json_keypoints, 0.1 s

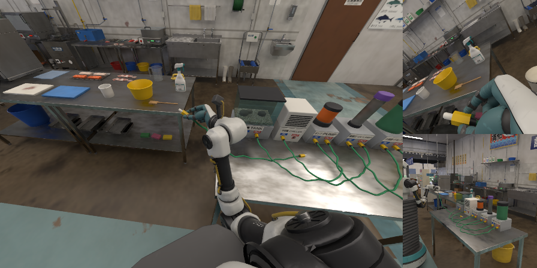R 527 -176 330, 61 72 -33, 76 -65 0, 5, tips 15 32 125, 18 60 125, 6 45 63, -10 43 56, -22 41 51. Base. Head -24 42. Camera 84 -36 659, 66 -30 -69, -41 -91 1
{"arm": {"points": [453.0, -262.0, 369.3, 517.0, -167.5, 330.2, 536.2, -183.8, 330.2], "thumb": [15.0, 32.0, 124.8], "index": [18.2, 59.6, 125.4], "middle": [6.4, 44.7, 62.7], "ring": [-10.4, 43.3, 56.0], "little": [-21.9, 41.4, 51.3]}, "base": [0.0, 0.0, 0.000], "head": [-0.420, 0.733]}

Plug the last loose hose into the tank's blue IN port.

{"arm": {"points": [454.7, -250.1, 376.9, 521.6, -157.1, 339.8, 536.8, -170.1, 339.9], "thumb": [19.0, 44.0, 120.8], "index": [17.2, 50.6, 122.4], "middle": [6.3, 44.8, 62.7], "ring": [-10.6, 43.6, 55.9], "little": [-21.9, 42.4, 50.3]}, "base": [-0.1, -0.2, 0.000], "head": [-0.418, 0.733]}
